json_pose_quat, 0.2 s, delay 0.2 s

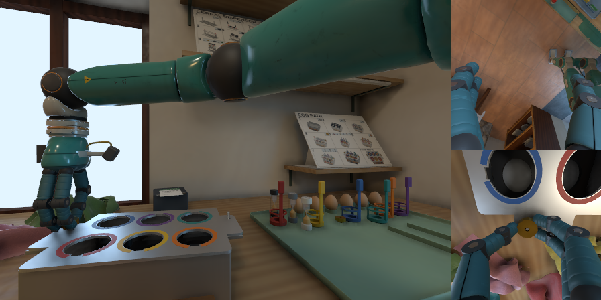R 606 -113 107, -1 -1 -100, -83 55 0, 20, tips 0 -19 145, 12 18 146, -12 18 146. L 245 470 242, 0 0 -100, 0 -100 0, 126, tips 0 75 145, 12 -74 147, -12 -74 147. Base. Head -46 0. Camera 167 -65 230, 70 -72 0, -72 -70 0
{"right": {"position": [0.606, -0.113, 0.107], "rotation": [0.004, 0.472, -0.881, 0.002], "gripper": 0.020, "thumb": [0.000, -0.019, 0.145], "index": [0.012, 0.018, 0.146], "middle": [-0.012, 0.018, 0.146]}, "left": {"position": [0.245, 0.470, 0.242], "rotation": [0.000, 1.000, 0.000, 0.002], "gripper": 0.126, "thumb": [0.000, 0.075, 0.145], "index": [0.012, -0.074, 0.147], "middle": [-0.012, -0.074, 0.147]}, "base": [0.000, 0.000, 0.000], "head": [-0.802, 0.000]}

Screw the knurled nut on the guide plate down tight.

{"right": {"position": [0.606, -0.112, 0.107], "rotation": [0.004, 0.467, -0.884, 0.002], "gripper": 0.030, "thumb": [0.000, -0.025, 0.145], "index": [0.012, 0.024, 0.146], "middle": [-0.012, 0.024, 0.146]}, "left": {"position": [0.246, 0.470, 0.242]}}
